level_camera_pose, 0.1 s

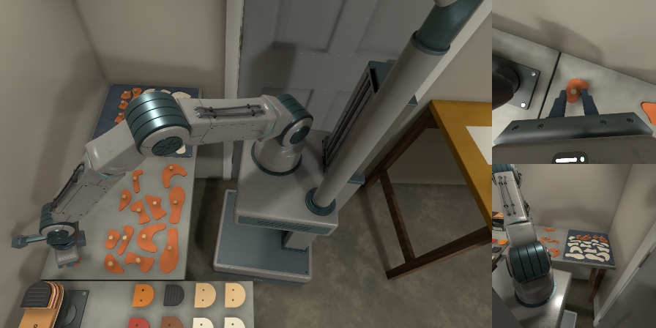R -433 859 217, -26 96 -13, -43 0 90, 28. Base. Camera 1687, 7 84 54, 100 -8 0
R392715304474596487457500590028 B500500500

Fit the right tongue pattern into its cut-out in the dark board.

R392715304474596487457500590000
